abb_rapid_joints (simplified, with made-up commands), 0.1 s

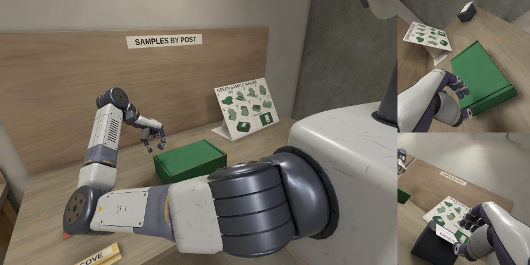R joints 5 54 22 63 140 -81 -86, 501 -524 111, 57 62 -53, 37 38 85, 34, tips 15 22 125, 21 71 125, 4 71 125, -12 72 122, -27 74 109. L joints 53 47 -21 86 88 -100 -46, 559 318 154, 1 0 -100, -32 95 0, 24, tips 15 -27 125, 24 -67 125, 6 -66 125, -10 -40 66, -21 -39 60. Torso joints 669. Base. Camera -99 332 508, 87 -25 -43, -29 -96 -5
T_ROB_R: MoveAbsJ [4.6,54.0,21.7,63.4,140.3,-80.6,-85.8], v10, fine, tool0;
T_ROB_R: g_MoveTo 34.4;
T_ROB_R: Set_thumb [15.1,22.1,124.6];
T_ROB_R: Set_index [20.7,71.4,125.4];
T_ROB_R: Set_middle [4.3,71.4,125.3];
T_ROB_R: Set_ring [-12.4,72.0,121.7];
T_ROB_R: Set_little [-27.4,73.7,109.1];
T_ROB_L: MoveAbsJ [52.9,47.2,-21.5,86.1,88.3,-99.6,-45.8], v10, fine, tool0;
T_ROB_L: g_MoveTo 24.2;
T_ROB_L: Set_thumb [15.2,-27.3,124.5];
T_ROB_L: Set_index [23.5,-66.6,125.4];
T_ROB_L: Set_middle [6.1,-66.4,125.3];
T_ROB_L: Set_ring [-9.8,-40.1,65.9];
T_ROB_L: Set_little [-21.1,-39.4,59.7];
Set_torso [668.9];
Set_base [0.0,0.0,0.0];

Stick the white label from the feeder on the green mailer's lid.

T_ROB_R: MoveAbsJ [7.9,49.4,20.5,58.7,140.9,-83.6,-90.2], v200, fine, tool0;
T_ROB_R: g_MoveTo 25.7;
T_ROB_R: Set_thumb [15.1,26.7,124.6];
T_ROB_R: Set_index [20.7,66.3,125.4];
T_ROB_R: Set_middle [4.3,66.3,125.3];
T_ROB_R: Set_ring [-12.4,66.9,121.7];
T_ROB_R: Set_little [-27.4,68.6,109.1];
T_ROB_L: Set_thumb [15.1,-27.1,124.0];
T_ROB_L: Set_index [23.7,-67.6,125.7];
T_ROB_L: Set_middle [6.0,-66.6,125.7];
T_ROB_L: Set_ring [-9.9,-40.1,65.6];
T_ROB_L: Set_little [-21.2,-39.4,59.5];
Set_base [0.1,0.0,0.0];
